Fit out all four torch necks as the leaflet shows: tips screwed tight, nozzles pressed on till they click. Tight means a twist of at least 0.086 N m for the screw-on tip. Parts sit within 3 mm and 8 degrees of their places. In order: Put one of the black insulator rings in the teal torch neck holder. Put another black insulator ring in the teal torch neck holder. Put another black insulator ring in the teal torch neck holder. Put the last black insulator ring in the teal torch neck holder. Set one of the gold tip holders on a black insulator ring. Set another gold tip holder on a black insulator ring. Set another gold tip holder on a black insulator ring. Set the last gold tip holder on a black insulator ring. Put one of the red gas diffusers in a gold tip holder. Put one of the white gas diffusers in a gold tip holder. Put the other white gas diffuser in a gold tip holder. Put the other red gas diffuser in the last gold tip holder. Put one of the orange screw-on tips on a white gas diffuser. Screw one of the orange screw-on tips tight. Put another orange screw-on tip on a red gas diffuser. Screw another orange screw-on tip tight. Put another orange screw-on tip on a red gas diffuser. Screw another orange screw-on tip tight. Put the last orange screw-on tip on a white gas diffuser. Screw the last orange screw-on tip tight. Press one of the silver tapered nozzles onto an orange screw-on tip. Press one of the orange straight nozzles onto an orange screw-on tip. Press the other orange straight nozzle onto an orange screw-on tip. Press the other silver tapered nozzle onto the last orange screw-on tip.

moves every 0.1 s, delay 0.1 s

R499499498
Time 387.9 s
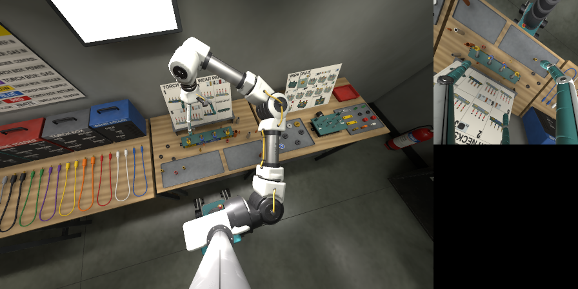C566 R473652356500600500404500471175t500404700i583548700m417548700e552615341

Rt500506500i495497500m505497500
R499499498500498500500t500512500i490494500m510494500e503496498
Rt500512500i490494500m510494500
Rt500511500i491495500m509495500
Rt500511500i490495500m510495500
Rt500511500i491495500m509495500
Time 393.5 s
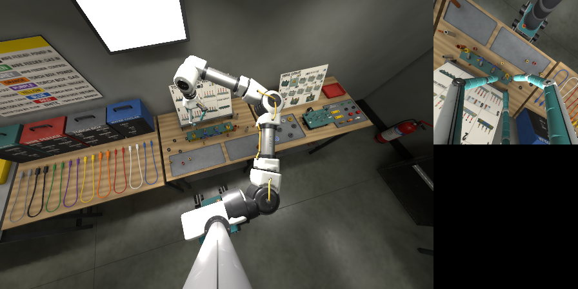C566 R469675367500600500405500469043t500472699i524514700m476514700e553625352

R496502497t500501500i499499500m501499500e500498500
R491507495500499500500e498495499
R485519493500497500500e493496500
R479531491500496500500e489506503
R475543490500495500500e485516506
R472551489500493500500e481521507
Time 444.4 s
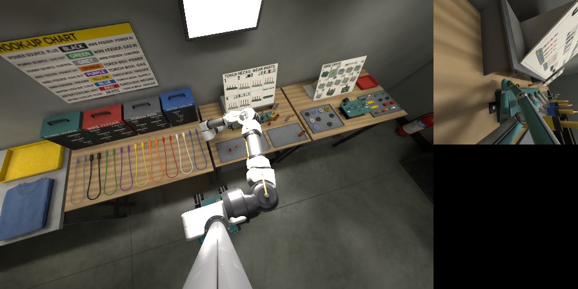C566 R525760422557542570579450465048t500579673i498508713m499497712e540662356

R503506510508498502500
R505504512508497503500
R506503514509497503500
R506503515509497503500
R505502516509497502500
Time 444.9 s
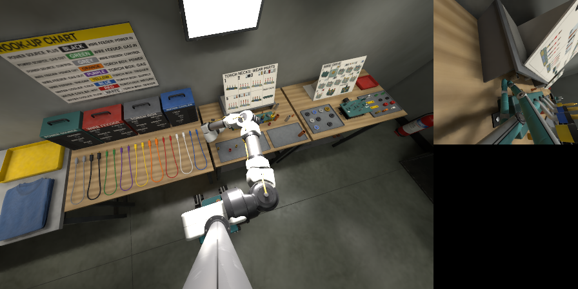C566 R527762428554535577582457462048t500579673i498508713m499497712e540666356

R504501517509497501500
R504501517508496500500
R504501517507496499500
R504501518506496498500
R503501519505497497500
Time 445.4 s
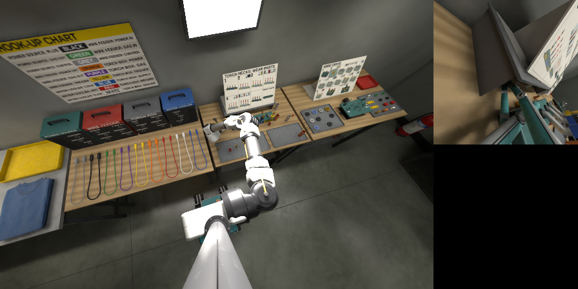C566 R529763436550526583584462461048t500579673i498508713m499497712e539670355

R503500518505498497500
R503500515
R502499511502499498500
R501498507
hold
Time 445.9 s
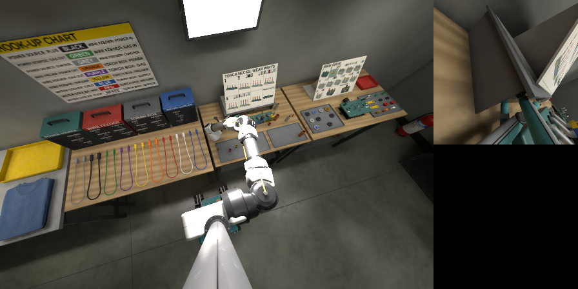C566 R530764443549520585584461461048t500579673i498508713m499497712e537673354

hold
hold
R500501498499501500500
R499502497497501499500
R498502494496501498500
R496500491496500497500
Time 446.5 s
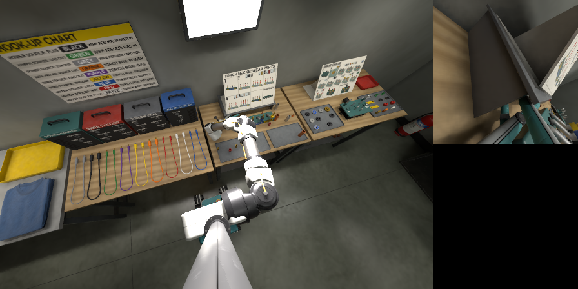C566 R530764443550522584583459462048t500579673i498508713m500497712e537673354

R495499488496500497500
R495499487497500497500
R495498487
R495499488m499503501
R496498490
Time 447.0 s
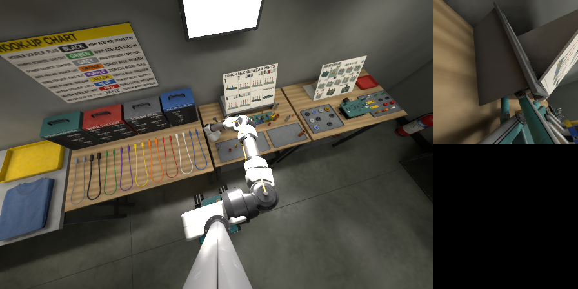C566 R529765439550523583581455464048t500579673i499509713m501497712e536672354

R497499492
Rm499504501
Rm499502500
hold
hold
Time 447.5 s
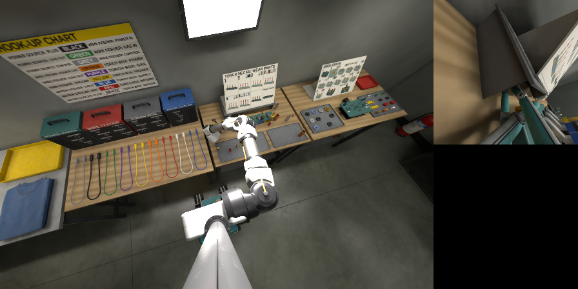C566 R528765437550523583581455463048t500579673i498509713m501497712e536672354

R498498496
R497498493
R496498489m498503501
R496498487m499502501
R495499486
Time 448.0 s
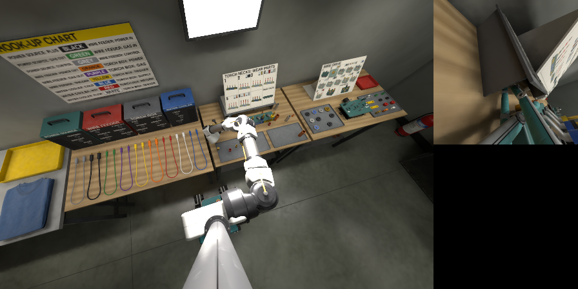C566 R527765435550523583581455464048t500579673i498509713m500497712e536672354

R495499486
R495499487
R496498487
R496498489
R497498491
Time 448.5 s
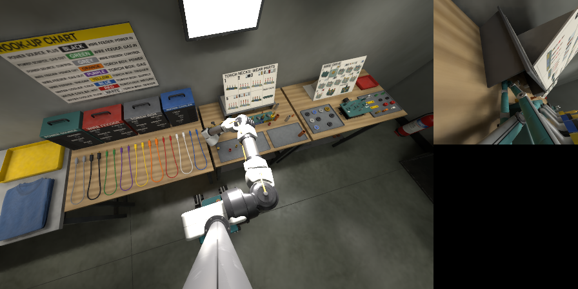C566 R525765429550523583581455464048t500579673i498509713m500497713e535671354

R498498494
hold
R499499498
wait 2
R499498497
R498498494
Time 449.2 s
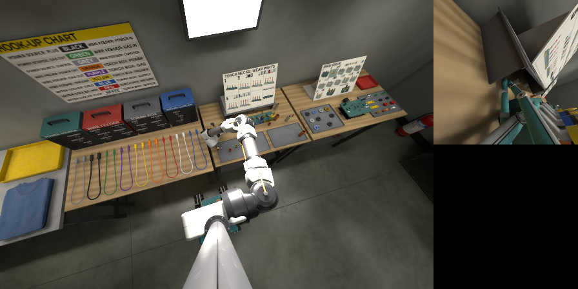C566 R525765428550523583581455463048t500579673i498509713m500497713e535671354

R497498491
R496499489
R496499488
R496498487500500500500
R496498488499499500500
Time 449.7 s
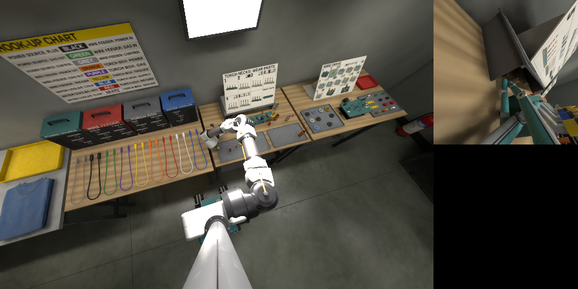C566 R523765424550523583581455464048t500579673i498509713m500497713e534671354

R496498488
R497498490
R498498492499500500500
R498498495
hold
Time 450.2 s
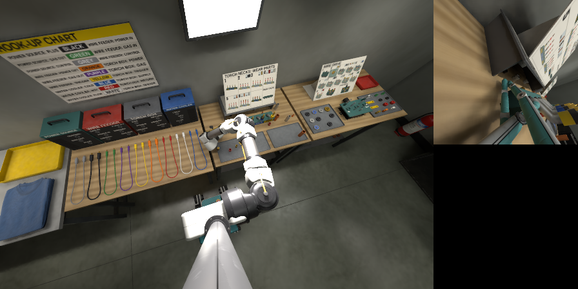C566 R522765420549525583582454465048t500579673i498509713m500497713e535670355

hold
hold
R498496497
R497493495499500500500
R496491492498500501500
R496491490497500501500
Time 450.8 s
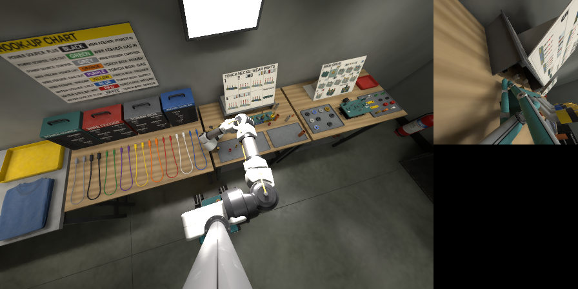C566 R521763419549526583582454466048t500579673i498509713m500497713e535669355

R497490489497500501500
R498489490496500501500
R498486492496500501500
R499484494496500501500
R499484496496500501500
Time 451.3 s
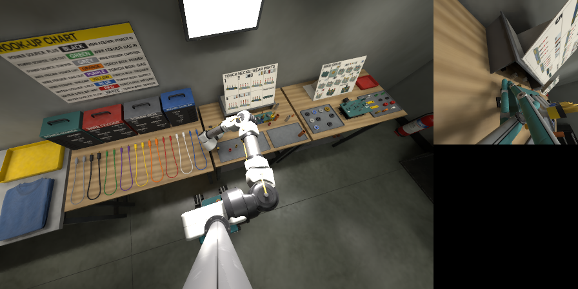C566 R521759415548532581583454469048t500579673i498509713m500497713e538663356

R499485498497500501500
R499490498
R500494499
hold
hold
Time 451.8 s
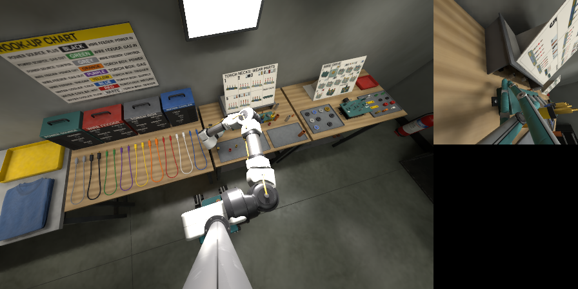C566 R521756415548534581583454470048t500579673i498509713m500497713e540659356

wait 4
R500494500498501500500
R502490502495501499500
R506488506492502499500
R508490509490502498500
R509495511490503498500
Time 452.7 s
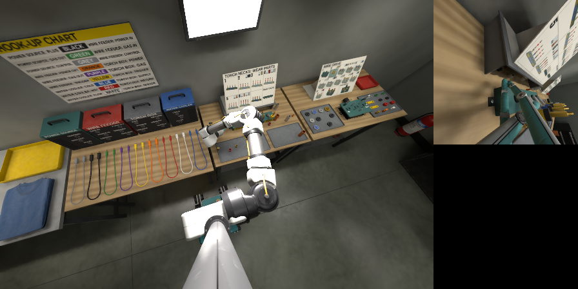C566 R522754417550539577582451472048t500579673i498509713m500497713e543655357

R508501511492502498500
R505509508496501498500
R503514506501500498500
R501516505504500499500
R500514505505499499500
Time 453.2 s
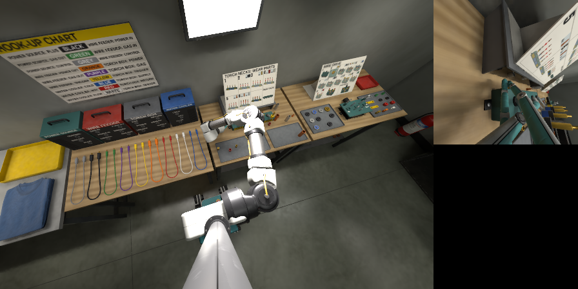C566 R525758421553542574580447473048t500579673i498509713m500497713e543658356

R501511507506499500500
R502509508505498500500
R502507511505498500500
R503506512505498499500
R503505514506497498500
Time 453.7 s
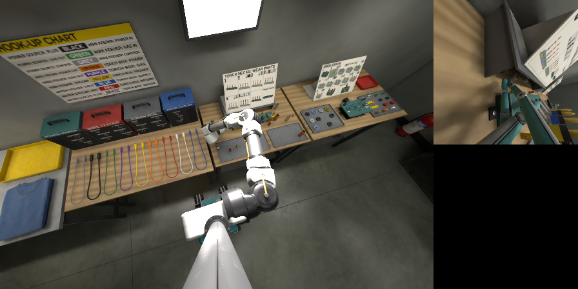C566 R526762426551535578581449470048t500579673i498509713m500497713e541663356

R504504515506497498500
R503503517506496498500
R504503517505496499500
R504503518505497498500
R503501517505497498500
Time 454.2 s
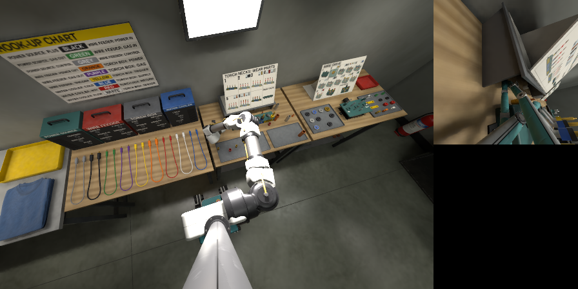C566 R528763434548527583581449470048t500579673i498509713m500497713e539667355

R502501514504498499500
R501500511503498499500
R501500506
hold
hold
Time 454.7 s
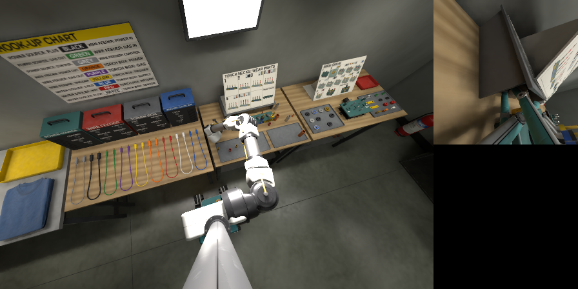C566 R528764438547524585580449470048t500579673i498509713m500497713e538670355

hold
R500499499
R500500499
R500502499
hold
R499501499
Rm500502500
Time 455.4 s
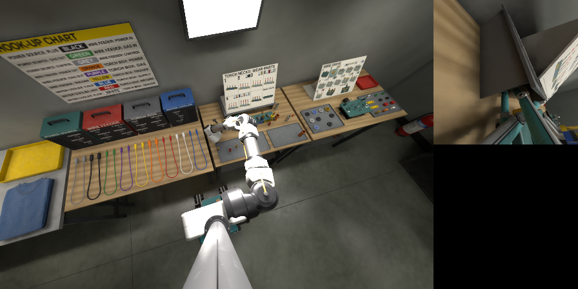C566 R528765438547524585581449470048t500579673i498509713m500497712e538671355

hold
Rm499502500
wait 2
R499499495m498503501
R498499492
R496499489m497503501
R495499487m497503501
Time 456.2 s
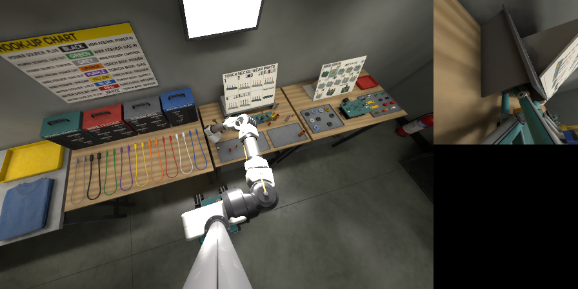C566 R528765437547524585581449470048t500579673i499509713m502498712e537671355

R495499486
R495499485m496503501
R495499485m496503501
R494499485m496504501
R494499486m495504501
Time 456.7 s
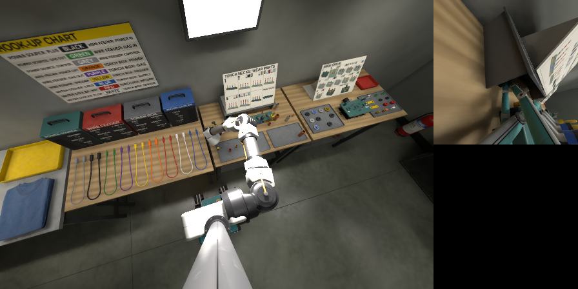C566 R526765431547524585581449470048t500579673i499510713m502498712e537670355

R494499486
R494499485
R494499485m496502501
R494499485m497502501
R494499485
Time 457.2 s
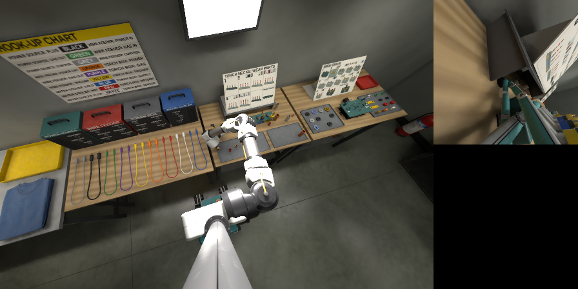C566 R524765426547524585581449470048t500579673i498510713m501499712e536670355

R494499486
R495499486
R496499488m496502502
R496499490
Rm495502502
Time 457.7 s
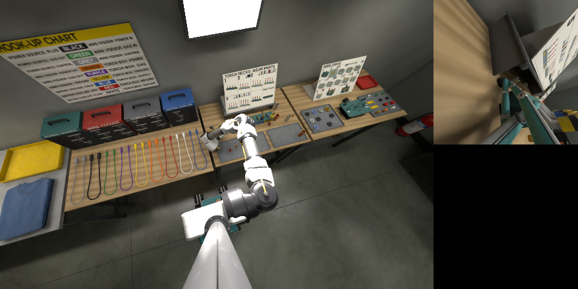C566 R522765420547524585581449470048t500579673i498510713m501498713e535670355

R498499496m494503502
Rm498501500
Rm503498499
Rm495503501
Rm494504501
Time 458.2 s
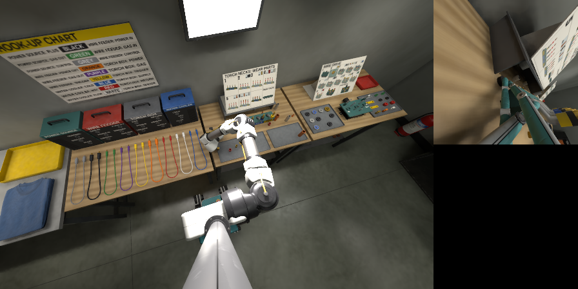C566 R522765419547524585581449470050t500579673i497507712m506495711e534670355

R499497498499500501500m494504501
R497496495497500502500
R494496492495500503500
R490495489492500504500
R488495487491500505500
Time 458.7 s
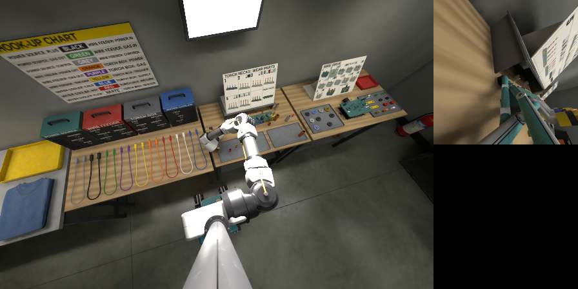C566 R520765418546530584582450473051t500579673i496506712m508494711e536668355

R488495485491500505500
R488495485492500504500e504487502
R488496484493500504500
R487496485494500503500
R487497485495500503500
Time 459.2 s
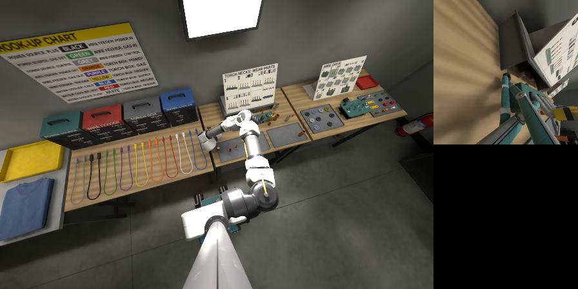C566 R515764411544542580585452478051t500579673i496506712m508494711e538662356

R487497484496500502500
R487498484497500502500
R489498486498500501500
R491498489
R494497493
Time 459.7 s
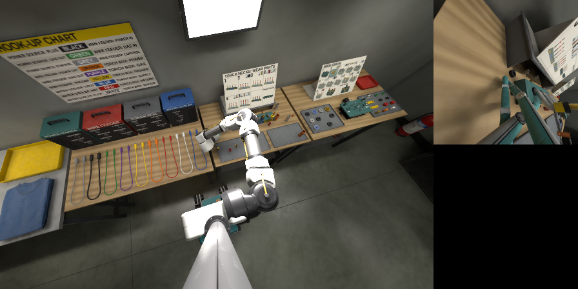C566 R510764406542547578586454481051t500579673i496506712m508494711e537661356

R497495495
R499491498
R500486499
R500485499
hold
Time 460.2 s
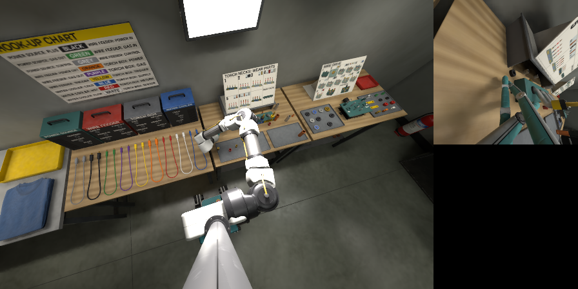C566 R510761405542547578587454481051t500579673i496506712m508494711e537659356

R499495498
hold
hold
R499491499499501502500
R500482500499503505500
R504472503497508514500
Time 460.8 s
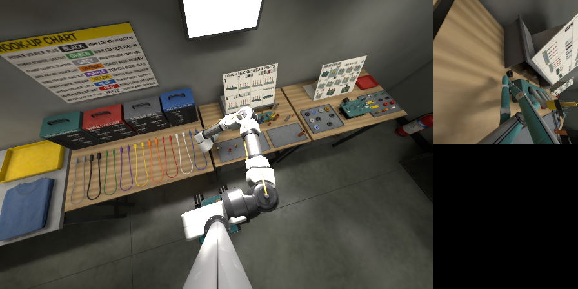C566 R510759405542548577587454480051t500579673i496506712m508494711e539656356

R508466507495514524500
R513465511493520533500
R517467514491524537500
R519472517490528537500
R520476519488531536500
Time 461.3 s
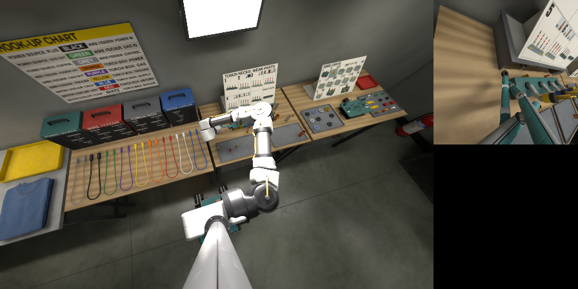C566 R514747408535572560590491457051t500579673i496506712m508494711e564647354

R520480521487533533500
R521484523486535531500
R522491525486536528500e526510491
R522498527485536525500e516513494
R517507525486533520500
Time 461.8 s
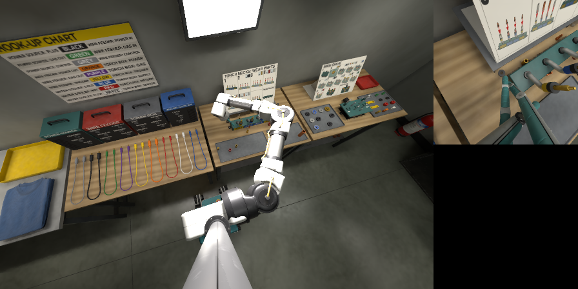C566 R522743416521594528555512418051t500579673i496506712m508494711e579649349

R511514521488528515500
R504518514492518509500
R500516508496509505500
R498510503499503502500
hold
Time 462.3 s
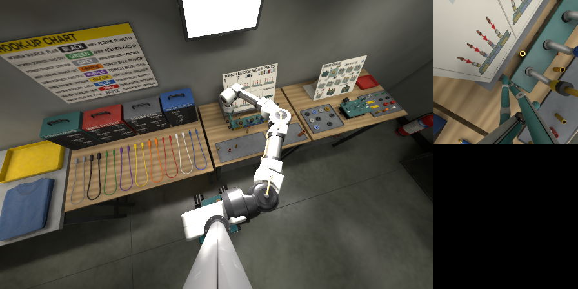C566 R524750421512599512530508405051t500579673i496506712m508494711e575656350

hold
hold
hold
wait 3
R499503500
R498508501
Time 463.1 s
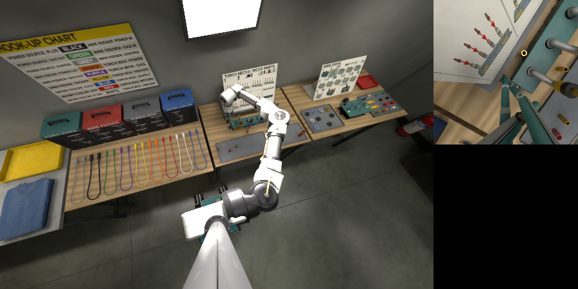C566 R524751422512599512530508405051t500579673i496506712m508494711e575656350

R497514502
R497516503
R497517504
R497517504
R497515504
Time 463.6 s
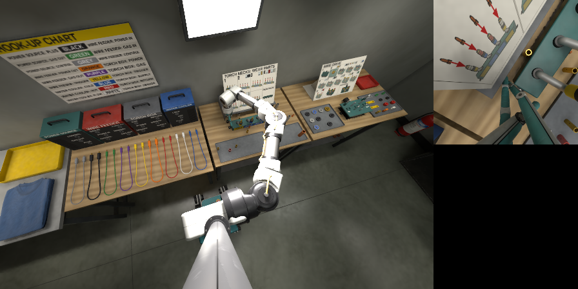C566 R523757424512599512530508405051t500579673i496506712m508494711e572660351

R497513503
R498510502
R498507501
R496503499
R494501495
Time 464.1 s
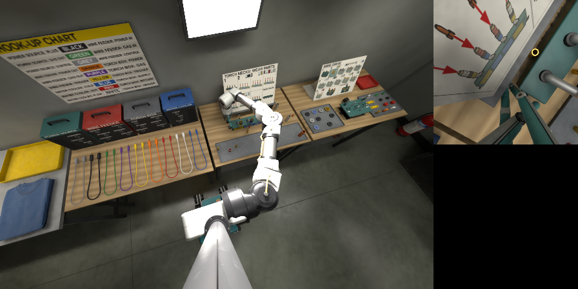C566 R522762425512599512530508405051t500579673i496506712m508494711e569663351

R490499491
R488499488
R486498487
R485499486
R485498486
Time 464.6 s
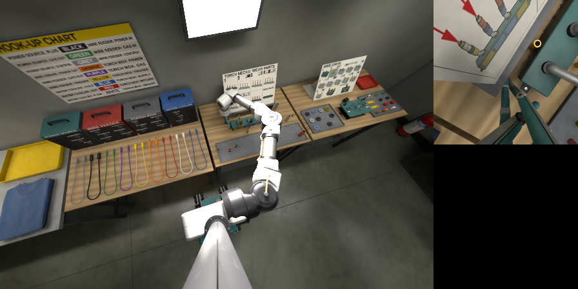C566 R518762421512598512530508405051t500579673i496505712m508494711e569662352

R485499486
R485498486
R485499486
R485498486
R485499487
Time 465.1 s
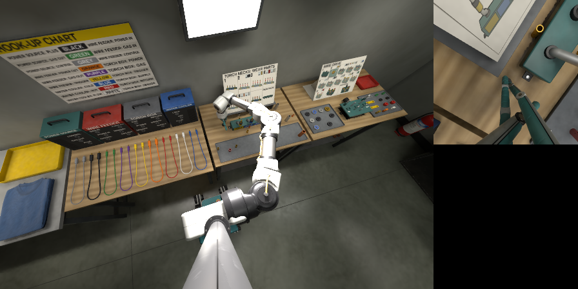C566 R511762415512599512530508405051t500579673i496505712m508494711e568662352

R485498487
R487498488
R489498489
R492498492
R494497495
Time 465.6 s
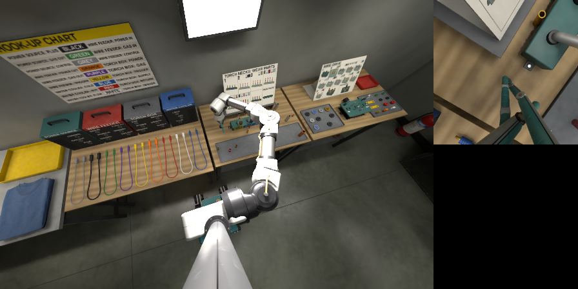C566 R507762412512598512530508405051t500579673i496505712m508494711e566662353

R497495497
R498490498
R499488498
R499489498
hold
